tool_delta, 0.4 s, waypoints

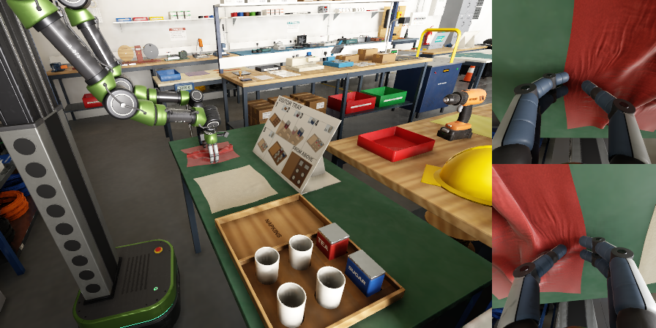R -181 561 1108, 1 100 0, 32 0 -95, 19, tips 0 -20 146, 12 16 147, -12 16 147. L -252 561 1291, 1 100 0, 32 0 -95, 19, tips 0 20 146, 12 -16 146, -12 -16 147. Base. Camera 579, -2 47 88, 100 4 0

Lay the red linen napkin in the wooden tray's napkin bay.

R495509502499499501494t500506499i500500500m500500500 L496492504501499500483t500493499i500500501m500500501 B500500500
